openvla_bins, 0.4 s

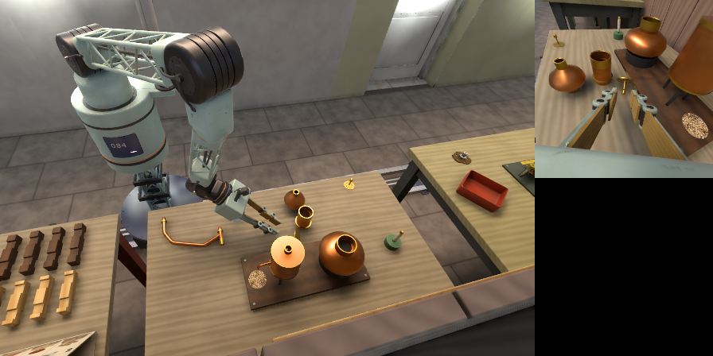R 25 188 1077, 75 53 40, -20 75 -62, 32. Base. Camera 1027, 5 -63 -78

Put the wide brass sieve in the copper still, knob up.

157 149 144 128 128 128 46 128 128 128
